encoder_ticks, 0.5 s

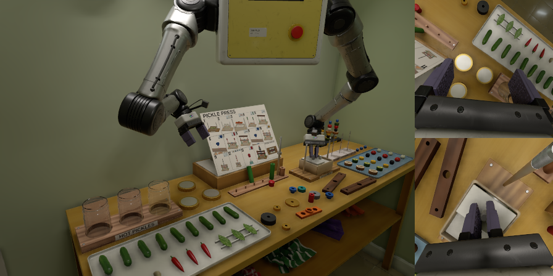R joints 39 46 -90 67 89 -67 32, 330 -379 103, -49 12 -87, 25 97 -1, 12. L joints -41 21 1 135 53 -104 76, 93 214 279, -35 -51 -79, -83 55 2, 94. Torso joints 741. Base. Camera -874 232 594, 95 -5 -31, -5 -100 0
2487,2574,1029,2805,3056,1282,2409,12,1581,2293,2061,3581,2654,864,2917,94,741,0,0,2048

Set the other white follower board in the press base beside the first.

2472,2545,1034,2751,3061,1292,2379,0,1581,2292,2061,3581,2654,865,2917,94,741,0,0,2048
